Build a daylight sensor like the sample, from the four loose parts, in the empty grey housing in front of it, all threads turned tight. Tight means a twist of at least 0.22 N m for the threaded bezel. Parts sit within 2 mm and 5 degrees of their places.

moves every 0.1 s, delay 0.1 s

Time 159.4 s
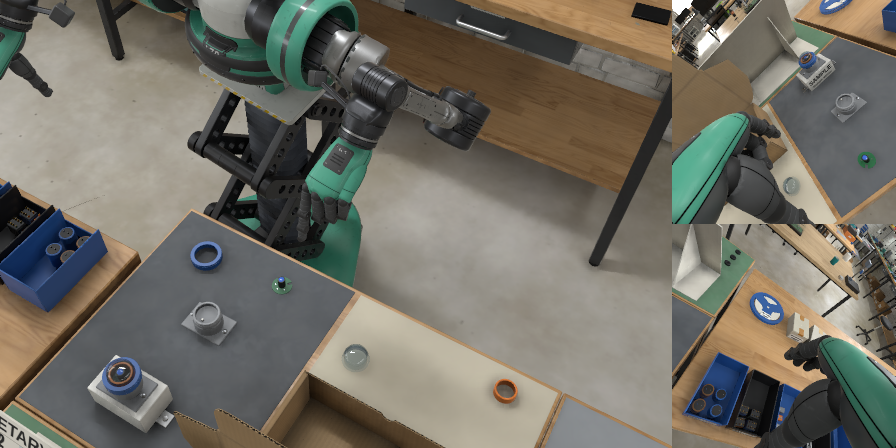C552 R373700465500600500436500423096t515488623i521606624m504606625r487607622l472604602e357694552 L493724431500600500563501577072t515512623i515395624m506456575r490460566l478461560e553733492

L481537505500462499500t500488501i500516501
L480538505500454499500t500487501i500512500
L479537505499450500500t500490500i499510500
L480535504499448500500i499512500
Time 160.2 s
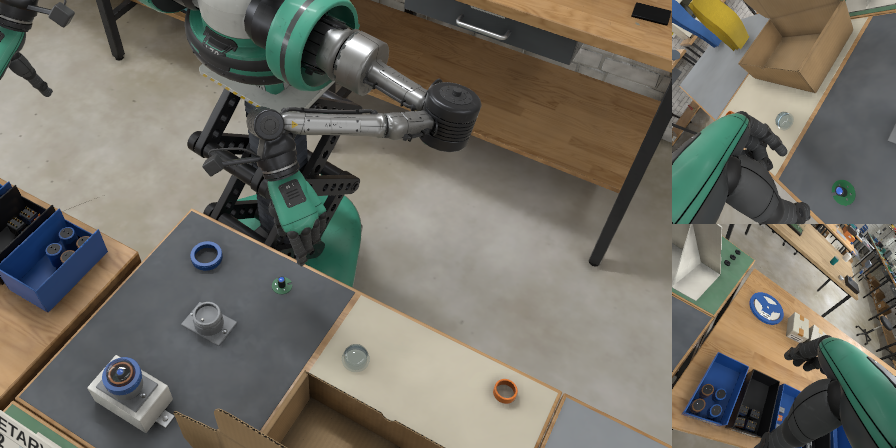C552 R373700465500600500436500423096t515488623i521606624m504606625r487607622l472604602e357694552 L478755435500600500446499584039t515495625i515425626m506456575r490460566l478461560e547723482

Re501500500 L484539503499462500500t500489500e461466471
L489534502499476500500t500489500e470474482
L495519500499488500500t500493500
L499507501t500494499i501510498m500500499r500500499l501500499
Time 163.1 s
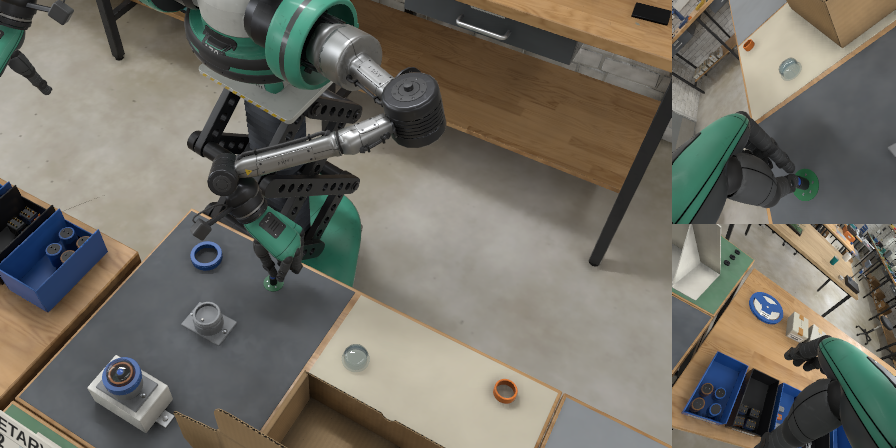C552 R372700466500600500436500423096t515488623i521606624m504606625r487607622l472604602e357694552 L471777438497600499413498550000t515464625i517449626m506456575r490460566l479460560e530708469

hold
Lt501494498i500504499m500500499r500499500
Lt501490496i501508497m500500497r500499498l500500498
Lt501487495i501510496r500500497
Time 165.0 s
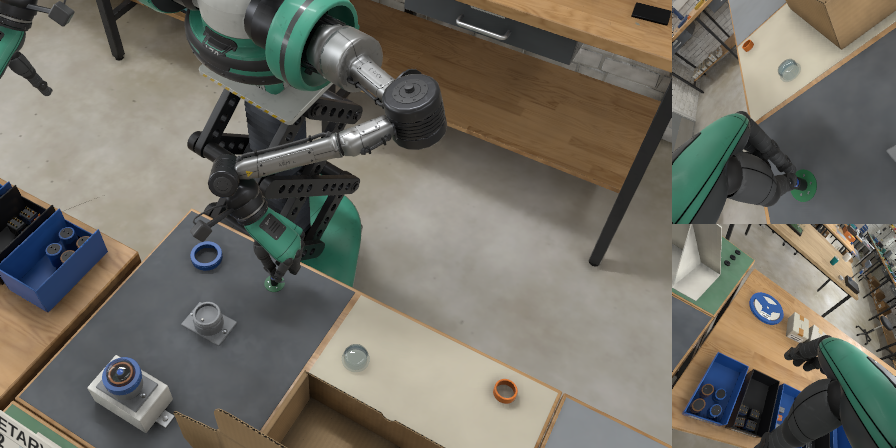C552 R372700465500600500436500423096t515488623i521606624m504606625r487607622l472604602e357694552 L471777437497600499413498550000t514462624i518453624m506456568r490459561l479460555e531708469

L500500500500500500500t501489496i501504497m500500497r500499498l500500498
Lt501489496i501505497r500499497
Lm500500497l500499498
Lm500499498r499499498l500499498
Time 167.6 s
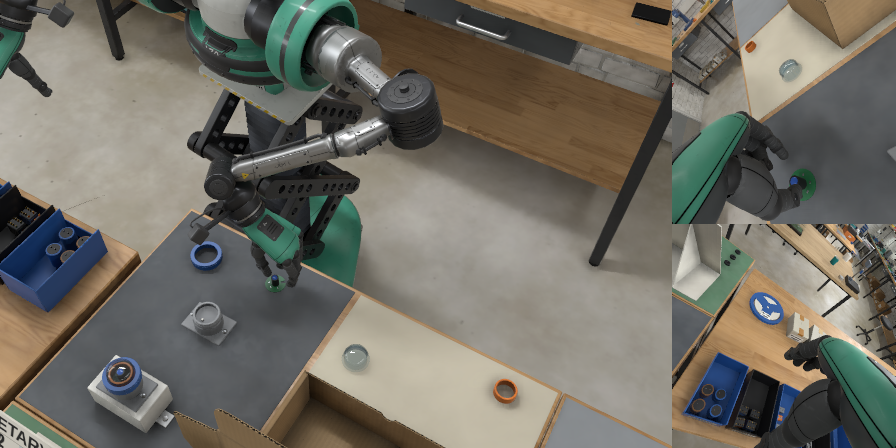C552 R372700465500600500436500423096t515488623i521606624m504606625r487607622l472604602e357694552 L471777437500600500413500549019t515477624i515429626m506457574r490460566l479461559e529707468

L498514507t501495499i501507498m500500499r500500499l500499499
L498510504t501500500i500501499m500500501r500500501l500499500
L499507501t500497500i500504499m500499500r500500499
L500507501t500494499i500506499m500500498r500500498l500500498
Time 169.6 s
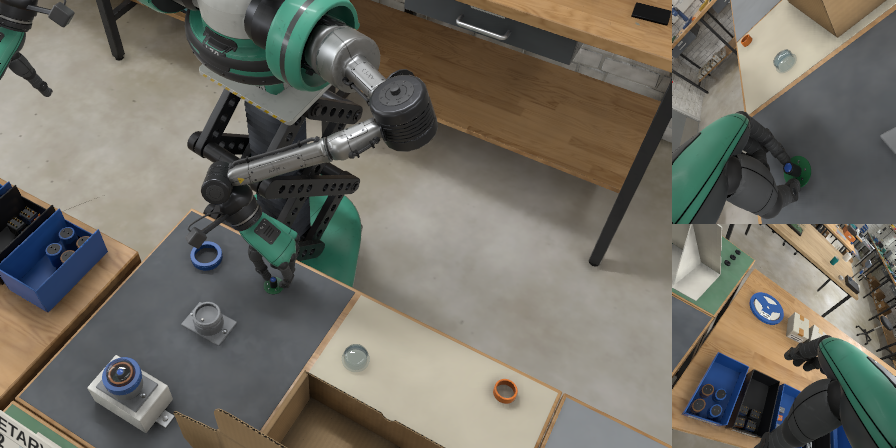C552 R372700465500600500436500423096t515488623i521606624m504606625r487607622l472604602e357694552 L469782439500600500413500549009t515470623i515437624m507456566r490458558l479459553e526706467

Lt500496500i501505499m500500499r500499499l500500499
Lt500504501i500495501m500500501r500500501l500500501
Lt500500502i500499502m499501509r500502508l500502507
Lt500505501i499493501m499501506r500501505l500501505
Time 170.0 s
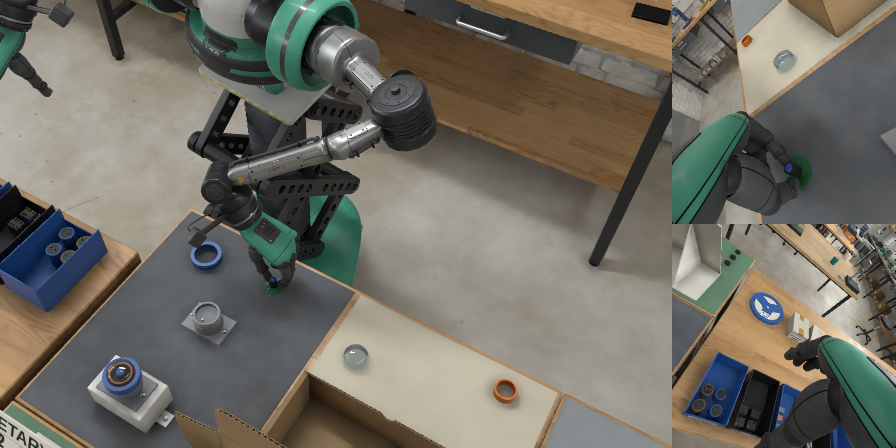C552 R372700465500600500436500423096t515488623i521606624m504606625r487607622l472604602e357694552 L469782439500600500413500549009t515470624i516437625m507456568r490459560l479460555e526706467

L500498500
L500497500i499496500m500500502r500500502l500500502
L500497500m500500502r500500502
L499498500
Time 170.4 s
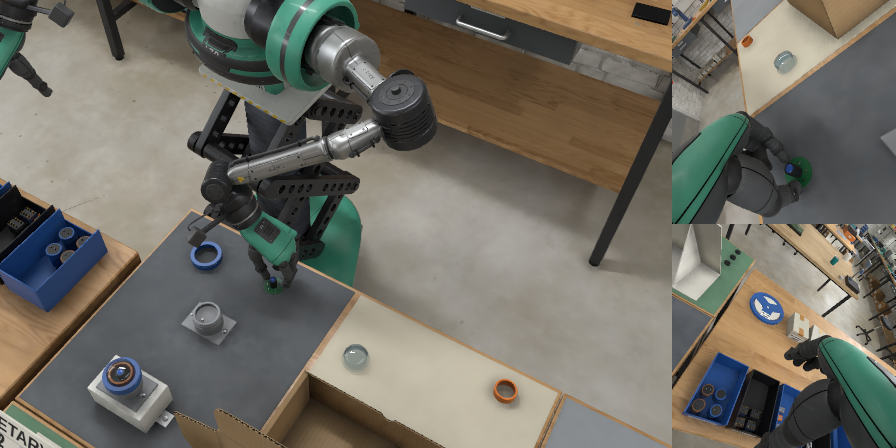C552 R372700465500600500436500423096t515488623i521606624m504606625r487607622l472604602e357694552 L469781439500600500413500549013t515473624i515433625m506457573r490460565l478461559e526706467

L499498499r500500501
L498498498m500500501
L498499498
L499500498
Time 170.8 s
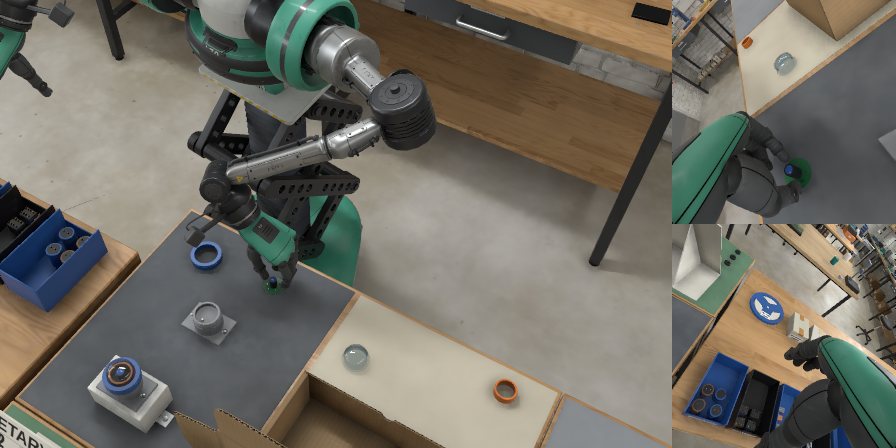C552 R372700465500600500436500423096t515488623i521606624m504606625r487607622l472604602e357694552 L469780438500600500413500549013t515473624i515433626m506457574r490460566l478461560e526705467

L500500499
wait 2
Lt500497500i500505500
Lt500496500i500506500
hold
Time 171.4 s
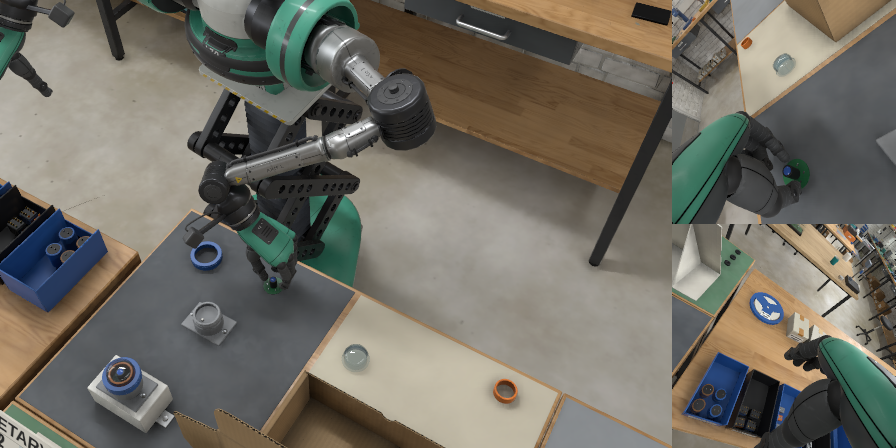C552 R372700465500600500436500423096t515488623i521606624m504606625r487607622l472604602e357694552 L468781438500600500413500549012t515473624i515433626m506457574r490460566l478461560e525705467

Lt500497500i501506500
Lt500497500i501506500
Lt500497500i501506500
Lt499496500i500505500
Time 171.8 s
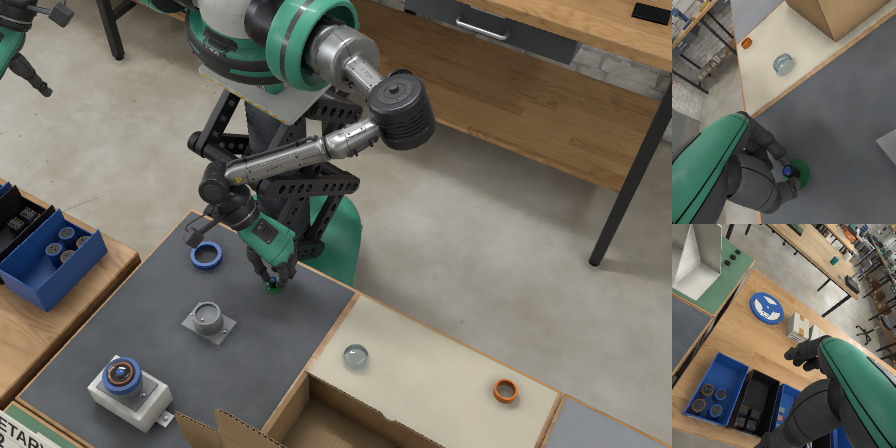C552 R372700465500600500436500423096t515488623i521606624m504606625r487607622l472604602e357694552 L468781438500600500413500549004t515468624i516441626m506457574r490460566l478461560e525705467

Lt500497499i501505498l501500499
Lt500493498i501509497m500500497r500500498l501500498
Lt501489496i502512495r500500497l501500497
Li502510496m500500497
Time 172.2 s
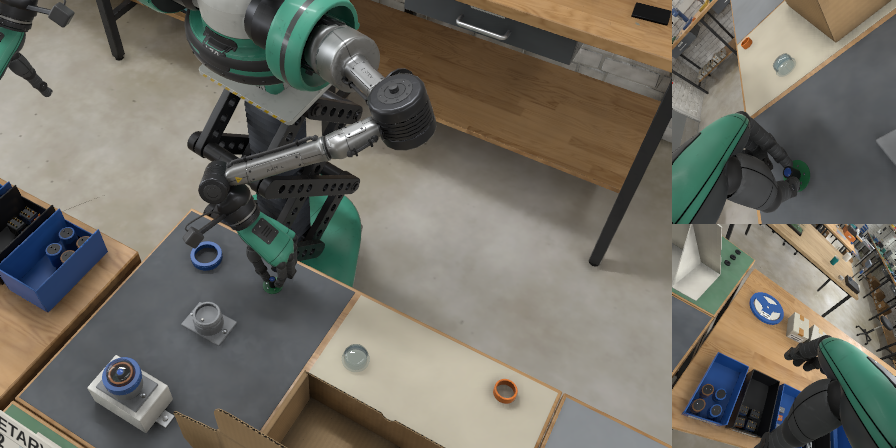C552 R372700465500600500436500423096t515488623i521606624m504606625r487607622l472604602e357694552 L468780438500600500413500549003t515468624i516443626m506457574r490460566l479461559e525705467

Lt501488497i502512496m500500497r500500497l501500497
Lm500500497r500500497
Lm500500497l501500498
Lm500500497r500500497l500500498
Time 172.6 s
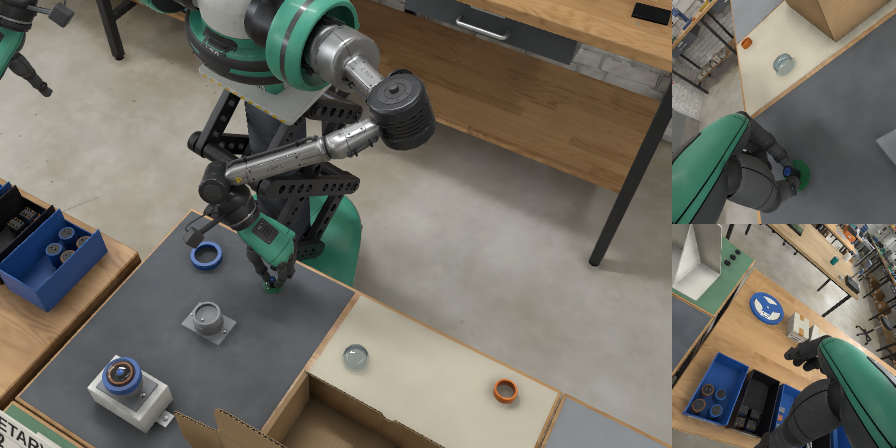C552 R372700465500600500436500423096t515488623i521606624m504606625r487607622l472604602e357694552 L468781438500600500413500549002t515467624i516443626m506457569r490460561l479461555e525705467

L500499500
L499491500500506500500t501491498i501509497m500500497r500499497l500500498
L497479498500516500500t501492498i501508497m500500497l500499498
L492473495500528500500r500499498
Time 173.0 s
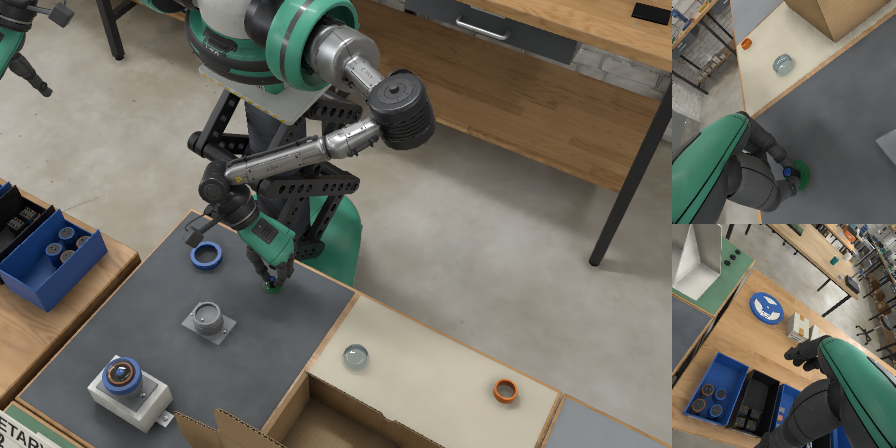C552 R372701465500600500436500423096t515488623i521606624m504606625r487607622l472604602e357694552 L468778438500600500416500554003t515468625i516443626m506456566r490460559l479461553e527705468

L488474492500539500500t501493498i501507498m500499498r499499499l500499499
L484480489500545500500r499499499l500499500
L483485488500547500500m500499500
L482489487500548499500i501507498r500499500
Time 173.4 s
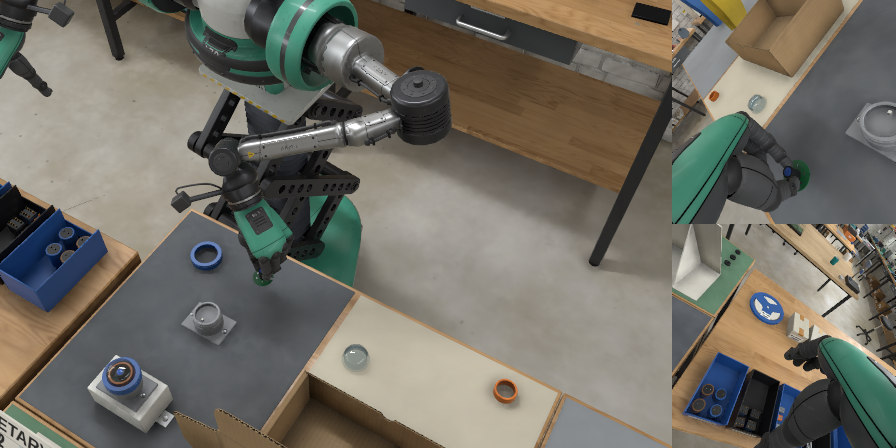C552 R372700465500600500436500423096t515488623i521606624m504606625r487607622l472604602e357694552 L463769434500600501456499590003t515467624i516443626m506455564r490458557l478459552e537710473

L482491487500548500500t501494498m500500501
L482493487500548500500r500500501
L482495486500547500500l500500501
L481497486500548500500m500500501
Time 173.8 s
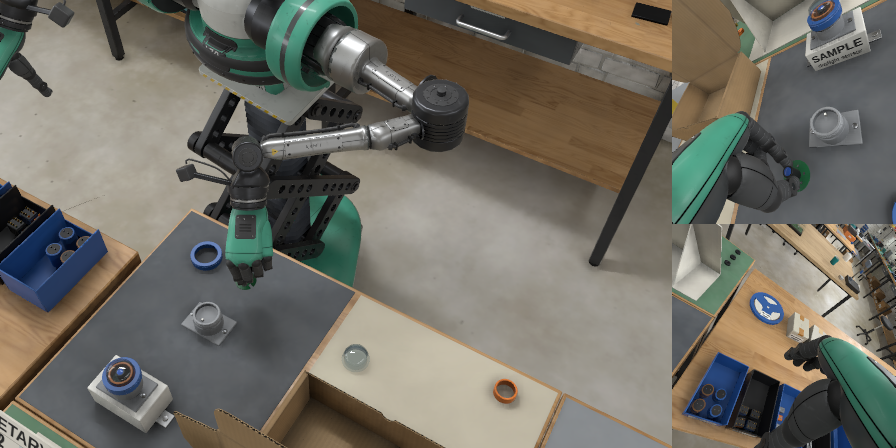C552 R372700465500600500436500423096t515488623i521606624m504606625r487607622l472604602e357694552 L456765430501600501513499599003t515468624i516443626m506455565r490458557l478459552e543718477

L480498485500548501500
L478499484501548501500i501506498
L476501483501547501500e483474485
L477505483500540501500e476474482
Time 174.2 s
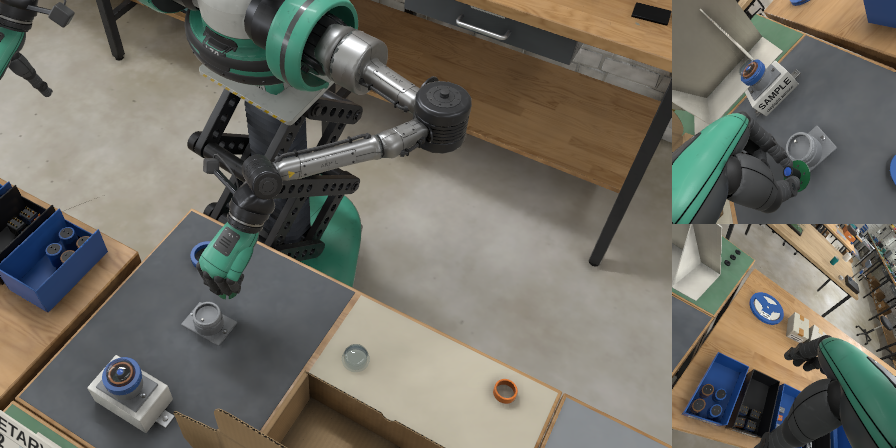C552 R373700465500600500436500423096t515488623i521606624m504606625r487607622l472604602e357694552 L448764424502600500571498570003t516468624i516443626m506455566r490458558l478459553e542717477

L479511485500529502500
L486510489500516502500
hold
L499501499500501501500
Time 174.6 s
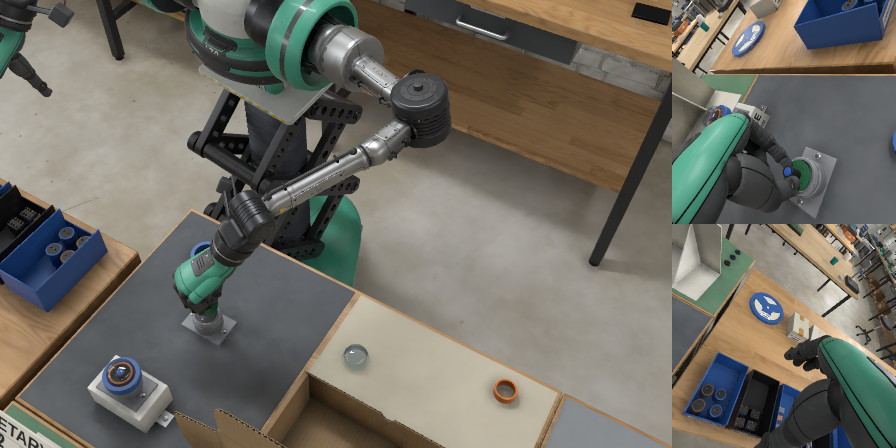C552 R372701465500600500436500423096t515488623i521606624m504606625r487607622l472604602e357694552 L440768418501600500594499534003t516468624i516443626m506455566r490458558l478459553e533708470

hold
hold
L500500500500501501500
L501502500501505503500
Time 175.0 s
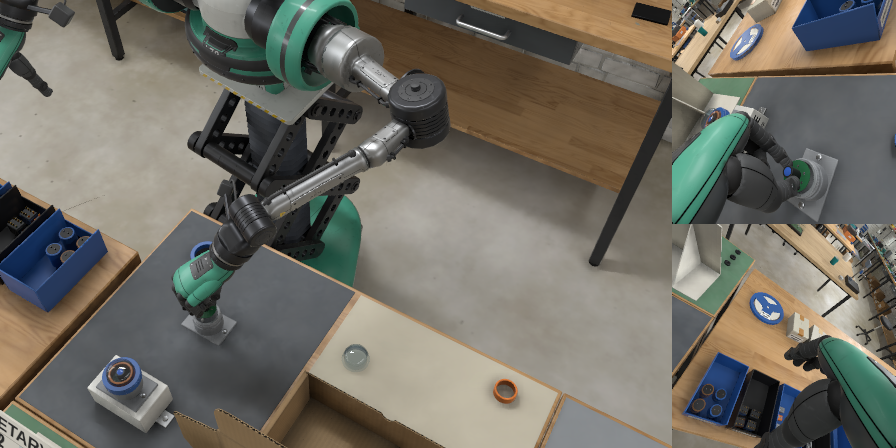C552 R373700465500600500436500423096t515488623i521606624m504606625r487607622l472604602e357694552 L440768418500600500594500533003t516468624i516443626m506455566r490458558l478459553e532708470

L502504499501507505500
L501505499501505504500
L500506500
L500505500
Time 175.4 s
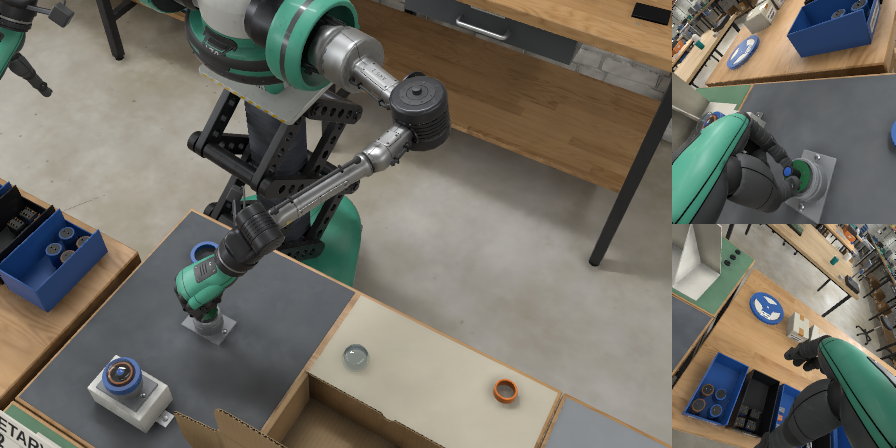C552 R372700465500600500436500423096t515488623i521606624m504606625r487607622l472604602e357694552 L440769417496600501596504526003t516468624i516443626m506455566r490458558l478459553e533710470

L500506501
L500506501
L500506501
L500503500
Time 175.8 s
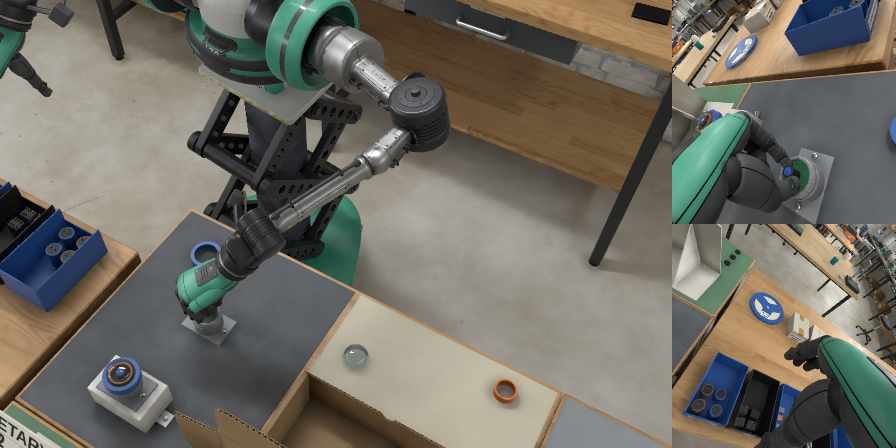C552 R372700465500600500436500423096t515488623i521606624m504606625r487607622l472604602e357694552 L440772417495600501596504526003t516468624i516443626m506455566r490458558l478459553e533710470

hold
hold
L500500501499500500500t500496499i501504499
L500500501498500499500t500499500i500501500
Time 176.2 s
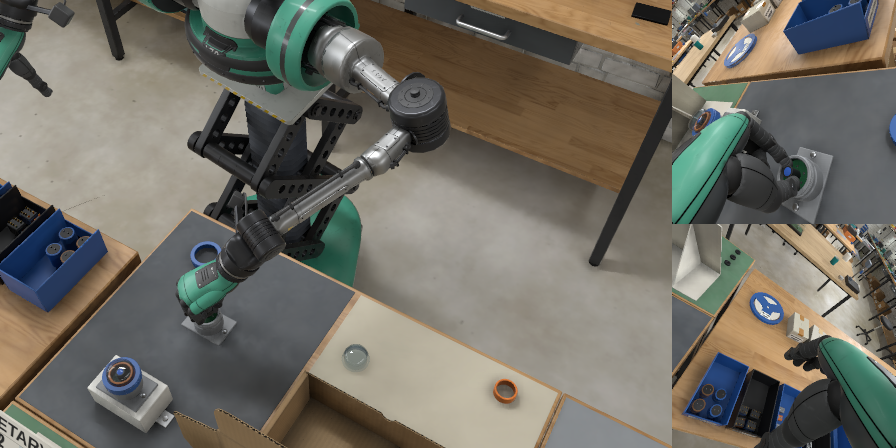C552 R372700465500600500436500423096t515488623i521606624m504606625r487607622l472604602e357694552 L440773417495600501596504526004t516468624i516443626m506455566r490458558l478459553e533710470

Lt500501500i500499500
L500500500500500500500t500502500i500499500
Lt500502500i500498500
L500498500t500503500i499497500
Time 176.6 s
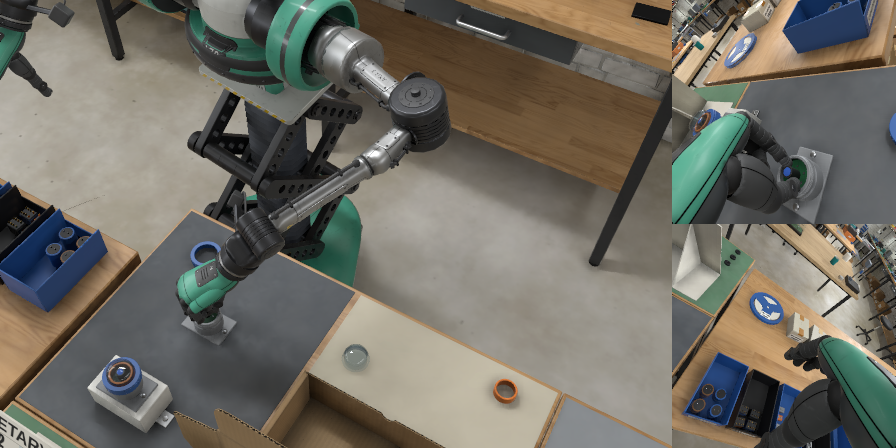C552 R372700465500600500436500423096t515488623i521606624m504606625r487607622l472604602e357694552 L440773417496600500596504526006t515470624i516441626m506455566r490458558l478459553e533710470

L502488500501500500500t500506500i499491499m500500502r500500502l500500501
L507478499501499500500t500512500i499486499m500499503r500502503l501501504
L523474494501495500500t500516500i500483499m500501506r500503504
L541477490501492500500t500515500i500484500r500502504l500500503
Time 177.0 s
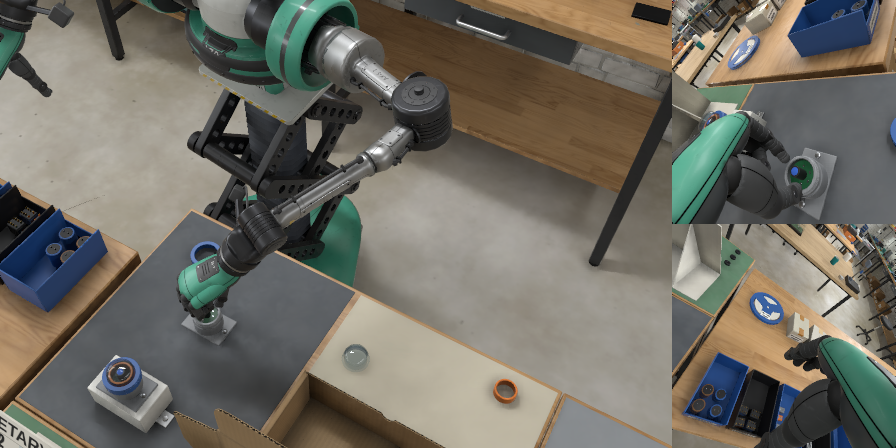C552 R372701465500600500436500423096t515488623i521606624m504606625r487607622l472604602e357694552 L442767417496600500596504527019t515478624i515431625m506455568r490459561l478460555e534710471

L554481487500489500500t500509500m500501504r500500502l500500502
L560485485500487500500t500503500m500501503r500500502l500500502
L561489485500484499500i500499500m500500502r500500502
L561491485501483498500t500499500r500500502
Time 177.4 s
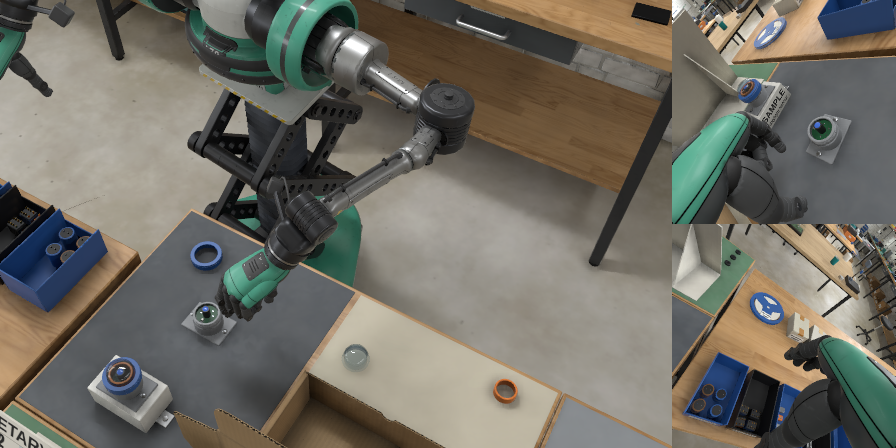C552 R373700465500600500436500423096t515488623i521606624m504606625r487607622l472604602e357694552 L463759411495600500590505542036t515489624i515418625m506457573r490461564l478460558e544721479

L562494485501482498500
L563495484501481498500r500499501l501501501e509520516
L563498484501480498500
L563499484500480498500
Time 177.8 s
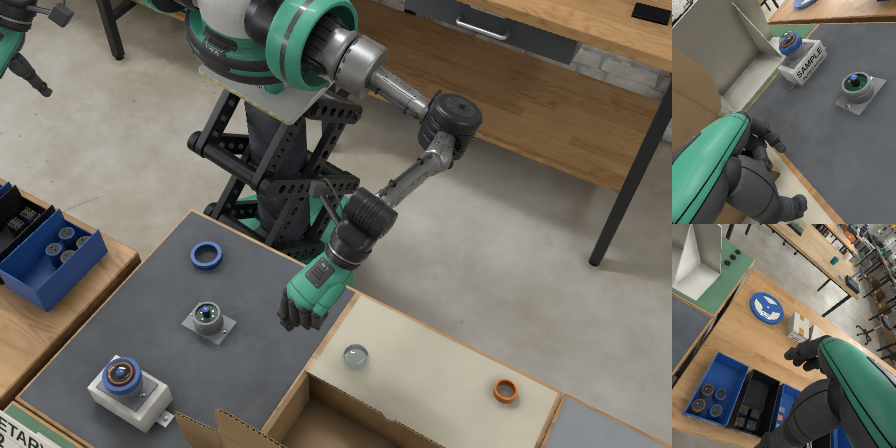C552 R372701465500600500436500423096t515488623i521606624m504606625r487607622l472604602e357694552 L488757404496600499577503564035t515488624i515419625m506456574r490460566l479461559e550733487

L563501484500480499500
L563503484501480498500
L562504484501480498500
L562505484500480498500e503500505
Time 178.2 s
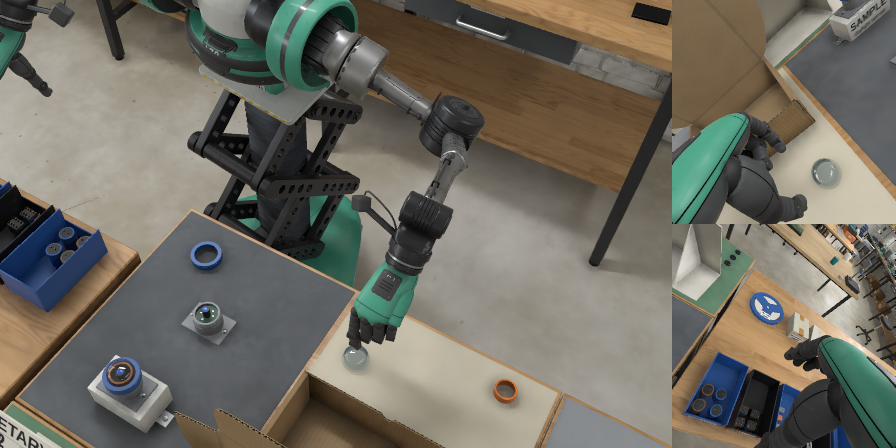C552 R372700465500600500436500423096t515488623i521606624m504606625r487607622l472604602e357694552 L516758396498600499553502585035t515488624i515419625m506456574r490460566l479461560e552739492

L562508484500481498500
L563510484500482498500
L562512484500484499500
L561514484500486499500
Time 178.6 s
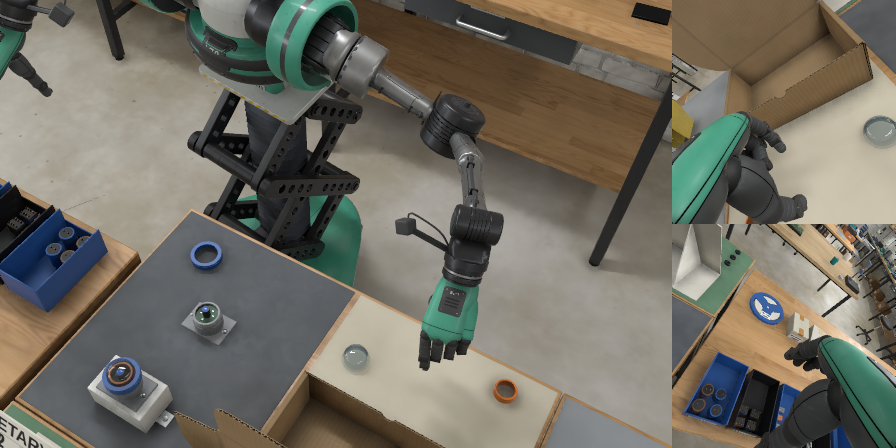C552 R373700465500600500436500423096t515488623i521606624m504606625r487607622l472604602e357694552 L538761390499600499533501594035t515488624i515419625m506456574r490460566l479461560e552738492

L559517485500488498500
L556519486500490498500
L545520489500493499500
L532517491
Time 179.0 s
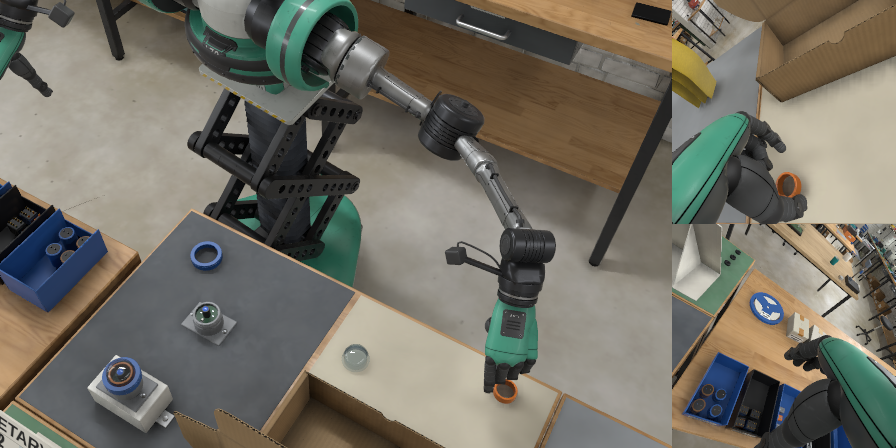C552 R373700465500600500436500423096t515488623i521606624m504606625r487607622l472604602e357694552 L563769384499600500517500598035t515488624i515419625m506456574r490460566l479461560e550733487

L517510495
L507503498
hold
hold
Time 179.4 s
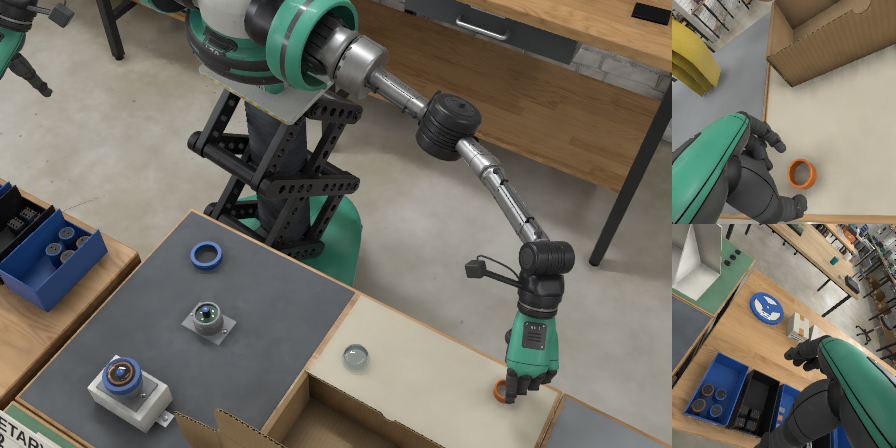C552 R372700465500600500436500423096t515488623i521606624m504606625r487607622l472604602e357694552 L567772382500600500517500599035t515488624i515419625m506456574r490460566l479461560e549731485

hold
L500506498500500499500t500495500i500505500
L500512496
L500515497i500505500e499496498
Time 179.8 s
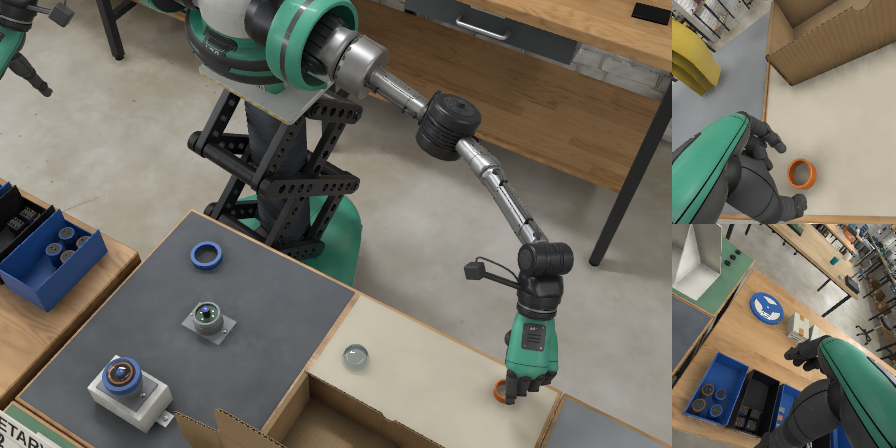C552 R372700465500600500436500423096t515488623i521606624m504606625r487607622l472604602e357694552 L567774381500600500517500599031t515485624i515422625m506456574r490460566l479461560e548731484

L500515498t500496500i500505500
L500512499t500496500i500505500
L500507500i500505500
L500503500t500496500i500505500
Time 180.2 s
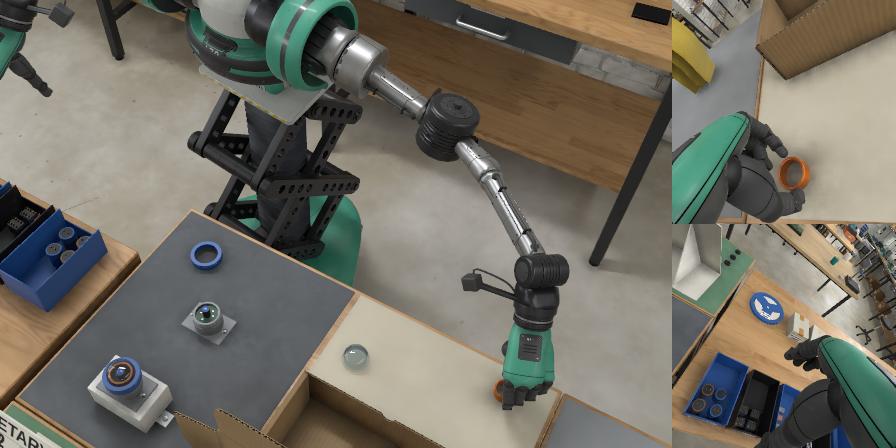C552 R372700465500600500436500423096t515488623i521606624m504606625r487607622l472604602e357694552 L567779381500600500517500599024t515481624i515428625m506456574r490460566l479461560e548731484

Lt500496500i500505500
L500500500t500496500i500502500
Li500503499
Lt500493498i501508498m500500498r500499498l500500498
Lt500489497i501512497m500500497r500500497
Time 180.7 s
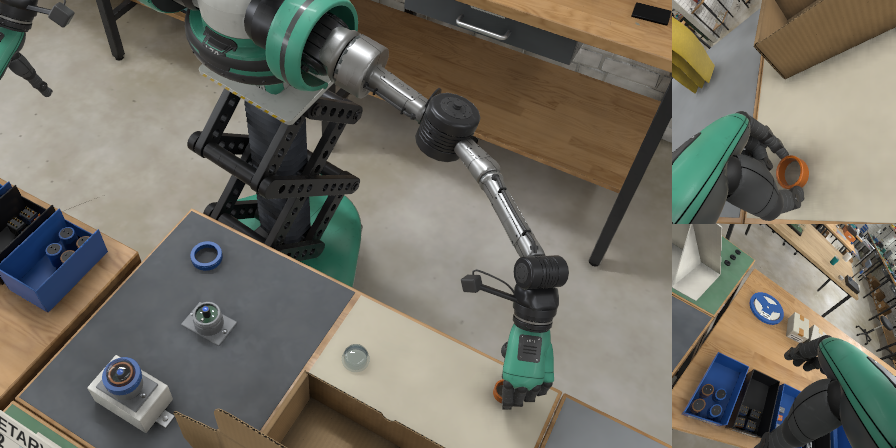C552 R372700465500600500436500423096t515488623i521606624m504606625r487607622l472604602e357694552 L567779381500600500517500599021t515479625i515429625m506456574r490460566l479461560e548731484

Lm500500497l501500497
Lm500500497r500500497
Lm500500497r500500497l501499497
Li502511498m500500497
Lm500500497r500500497l500500498
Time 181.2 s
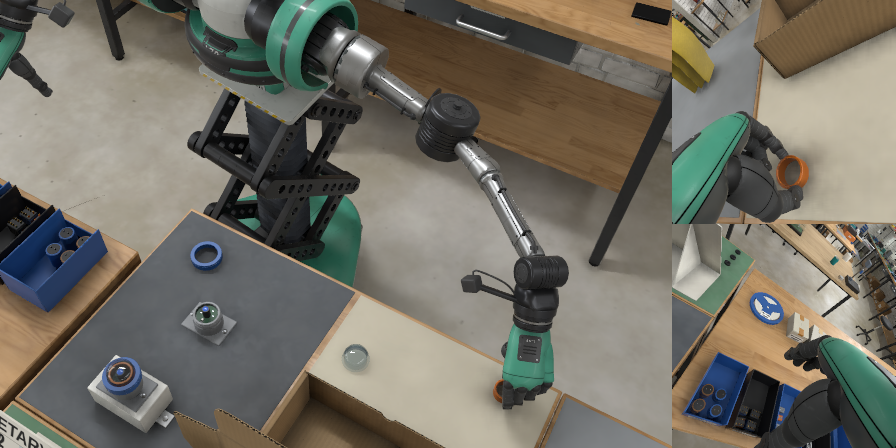C552 R372700465500600500436500423096t515488623i521606624m504606625r487607622l472604602e357694552 L567779381500600500517500599020t515478624i515430625m507456570r490460562l479461556e548731484

Lm500500497l500500498
hold
L497494501t501489498m500500497r500499497l500499498
L493484502
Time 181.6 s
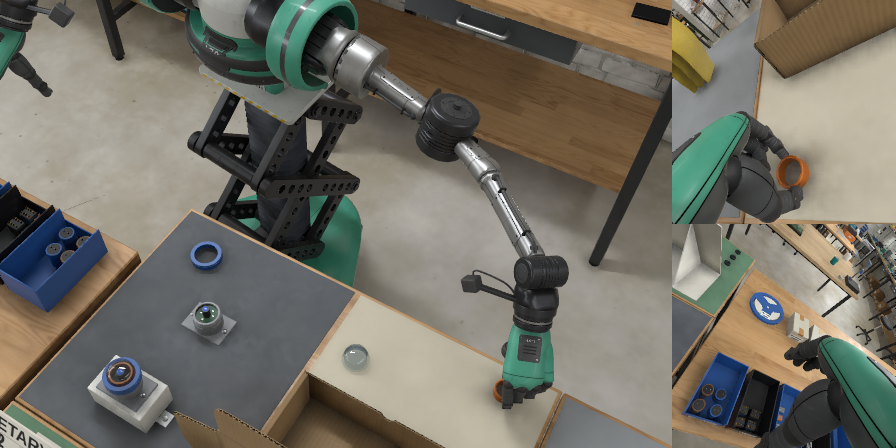C552 R372700465500600500436500423096t515488623i521606624m504606625r487607622l472604602e357694552 L567779381500600500517500599020t515478624i516431625m507456566r490460559l479460554e548731484

L479478506500499500500
L460476511m500499498r500499499l500499499
L446479515500498499500
L439483517500497499500
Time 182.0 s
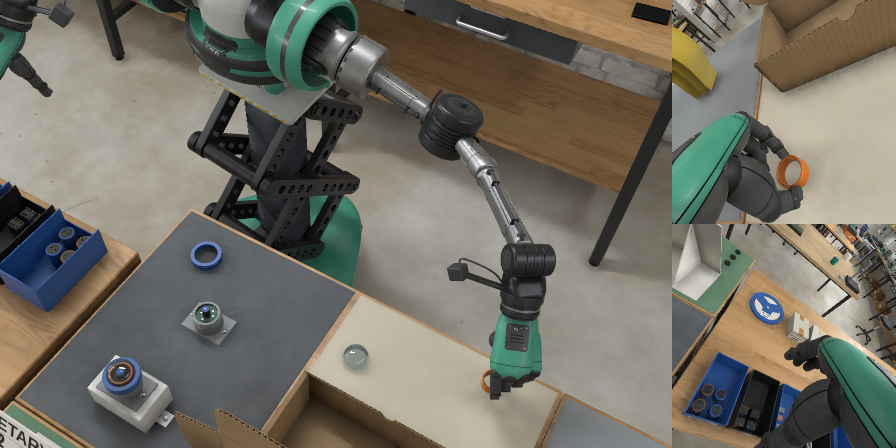C552 R373700465500600500436500423096t515488623i521606624m504606625r487607622l472604602e357694552 L556771384501600500516500599020t515478624i516431625m507455563r490459557l478459552e552737491

L435487517500497500500t502489498r499499499l500499499
L434490518500497501500e504504509
L433492518501497501500
L433494518501497501500
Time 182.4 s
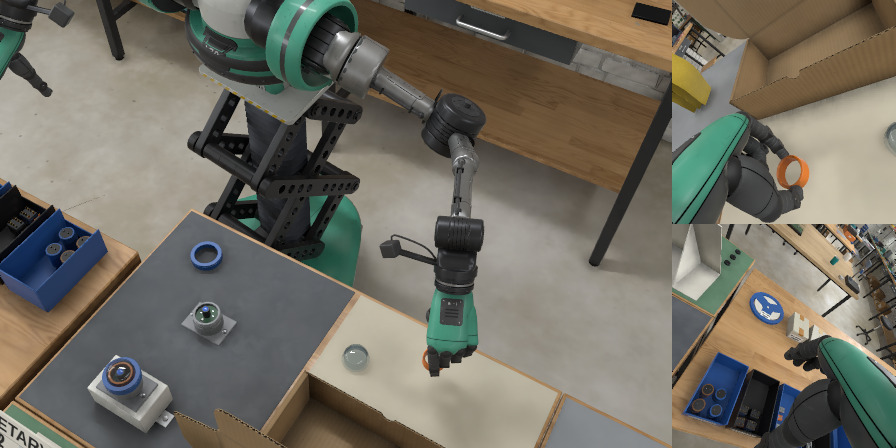C552 R372700465500600500436500423096t515488623i521606624m504606625r487607622l472604602e357694552 L530766392501600499511501599020t516478624i516431625m507455563r490458556l478458551e554740495

L433495517500497500500
L433496517500497500500
L433496518500497501500
L434497518500497501500e493476480
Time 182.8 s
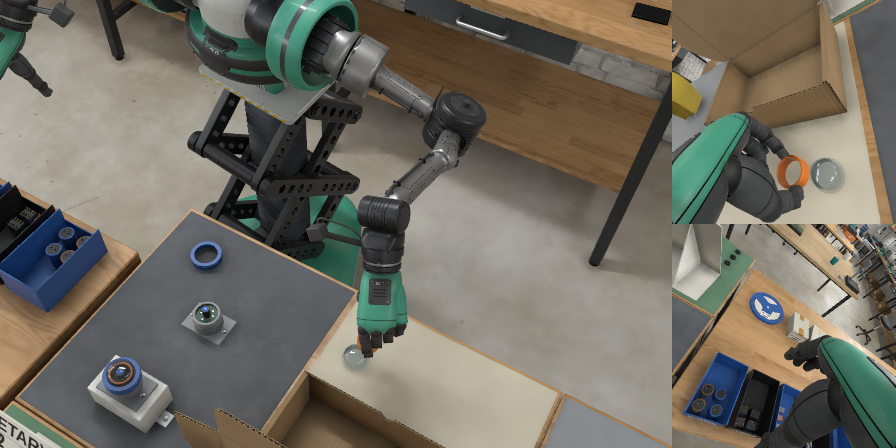C552 R372700465500600500436500423096t515488623i521606624m504606625r487607622l472604602e357694552 L507765398501600499507501600020t516478624i516431625m507455563r490458556l478458551e553738493

L434497517500497500500
L434499517500497500500
L434498517500497501500
L435500517500498501500
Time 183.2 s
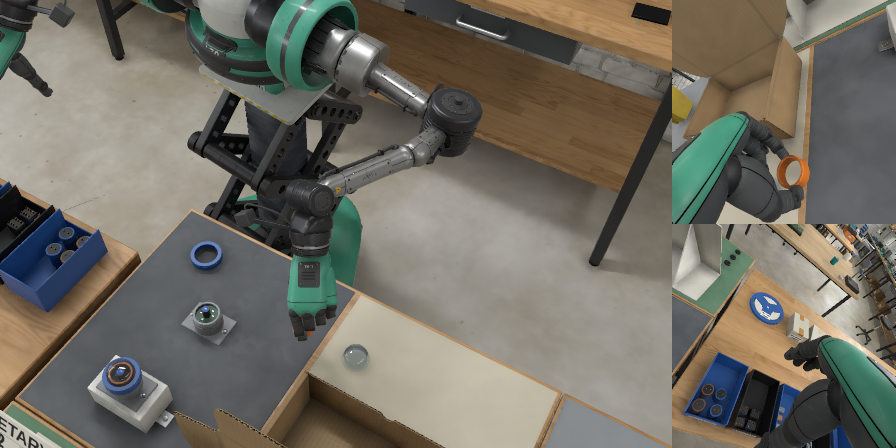C552 R372700465500600500436500423096t515488623i521606624m504606625r487607622l472604602e357694552 L477764407501600499502501600020t516478624i516431625m507455563r490458556l478458551e546723480

L435501517500498501500
L436503517e456459470
L443505515500498501500e455467475
L454509512500499501500e461480481
